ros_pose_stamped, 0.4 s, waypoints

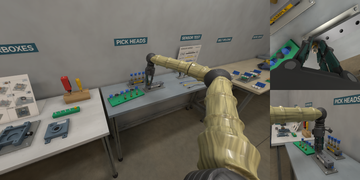R 806 -589 946, 1 1 -100, -79 -62 -1, 24. Camera 128 -45 1422, 72 -41 -55, -50 -87 0
pose: {position: {x: 0.8060, y: -0.5886, z: 0.9464}, orientation: {x: -0.899, y: 0.438, z: -0.001, w: 0.004}}
gripper: {position: 0.0242}

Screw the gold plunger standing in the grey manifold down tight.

pose: {position: {x: 0.8063, y: -0.5882, z: 0.9463}, orientation: {x: -0.992, y: 0.128, z: -0.003, w: 0.002}}
gripper: {position: 0.0002}
